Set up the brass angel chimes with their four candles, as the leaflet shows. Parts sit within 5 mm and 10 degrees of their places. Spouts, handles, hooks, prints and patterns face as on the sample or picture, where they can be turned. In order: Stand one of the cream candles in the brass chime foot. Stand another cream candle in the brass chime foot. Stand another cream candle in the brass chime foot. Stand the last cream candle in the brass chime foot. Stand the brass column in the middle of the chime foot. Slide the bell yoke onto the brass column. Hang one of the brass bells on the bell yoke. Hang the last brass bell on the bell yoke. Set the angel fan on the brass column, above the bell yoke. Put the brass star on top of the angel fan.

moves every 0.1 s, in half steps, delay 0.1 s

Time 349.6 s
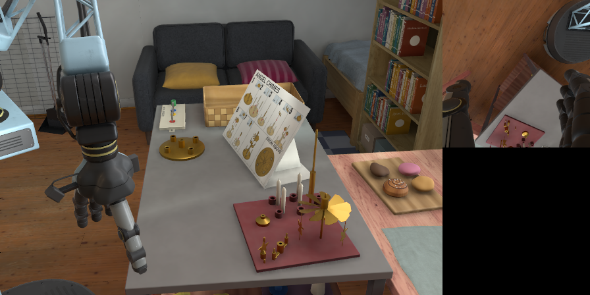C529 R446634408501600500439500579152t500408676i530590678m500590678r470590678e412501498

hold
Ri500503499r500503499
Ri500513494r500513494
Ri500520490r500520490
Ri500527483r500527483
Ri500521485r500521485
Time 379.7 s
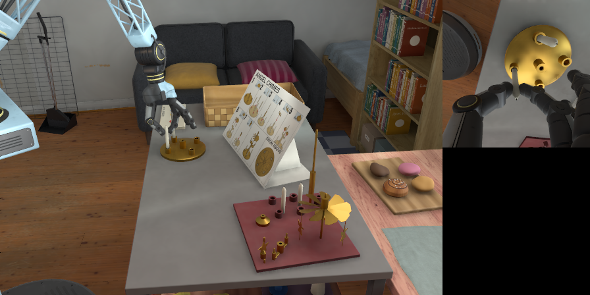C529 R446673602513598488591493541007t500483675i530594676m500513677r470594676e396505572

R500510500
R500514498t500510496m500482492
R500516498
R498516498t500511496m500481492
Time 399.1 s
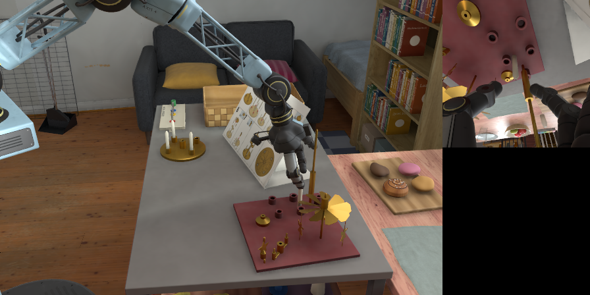C529 R553666511534594498527493596048t500463676i530623658m500534678r470624657e439533501

R500538502t500509500m500492500
R500542500t500511500m500490500
R498540500t500512500m500489500
R500530500t500512500m500488500
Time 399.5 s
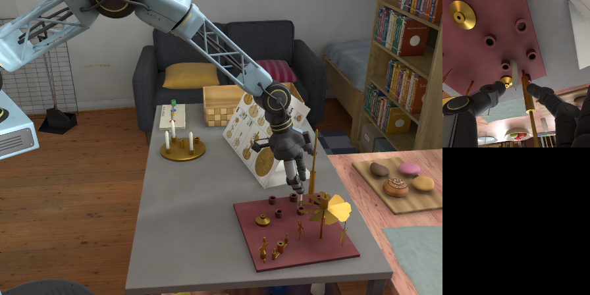C529 R554674512534594498527493596033t500471676i530623658m500527678r470624657e441537501

R500516500t500502500m500499500
Rt500507498i500499500m500491497r500499501
Rt500502500i500501499m500498500r500500499
Rt500505500m500497501
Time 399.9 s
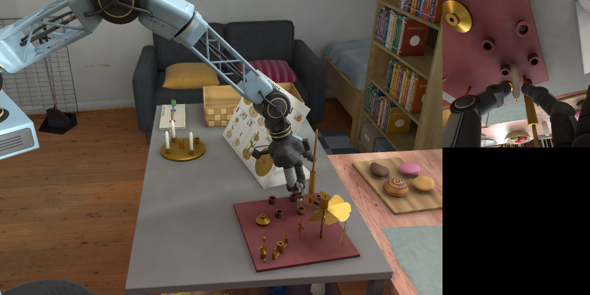C529 R554678511534594498527493596016t500479676i530622659m500518677r470624657e443539502

Rt500500501m500501500
Rt500509497i500501499m500486495r500501499
Rt500516493i500497503m500475488r500498501
Rt500518491i500493506m500474487r500495504
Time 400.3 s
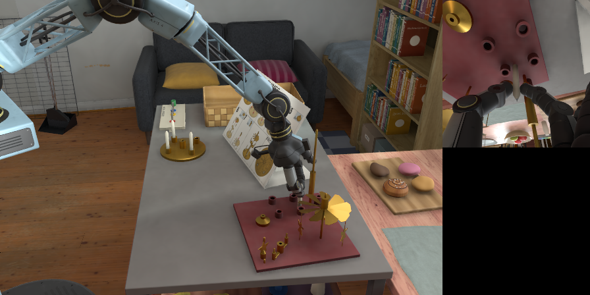C529 R554678512534594498527493596009t500483676i530622660m500515677r470620662e443539502

Rt500517492i500491507m500476489r500494505
Rt500515493i500492506m500478490r500496503
R498498500t500515494i500494504r500497502
R498486500i500495503r500497502
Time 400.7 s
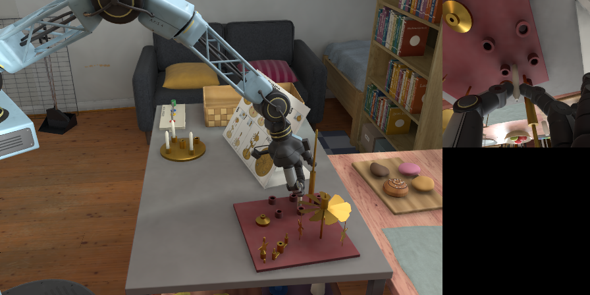C529 R554678512534594498527493596006t500484675i530613667m500514677r470611668e443539502

R500472500t500514494i500495503m500478490
R502460500i500494504m500479491r500498501
R500452500500498500500i500494503r500498501
R500436500500494500500r500497502
